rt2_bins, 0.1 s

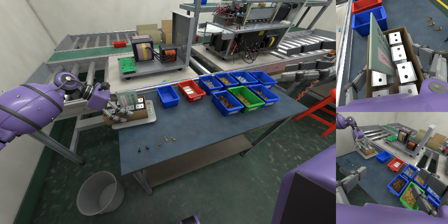R 425 -473 306, 76 45 -47, 51 -86 -1, 128. L 680 34 57, -6 -70 -71, -100 9 0, 113. Camera 227 -26 472, 64 -22 -74, -33 -94 0

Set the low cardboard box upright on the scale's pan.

0 128 128 128 128 128 128 0 128 127 127 128 127 128 0
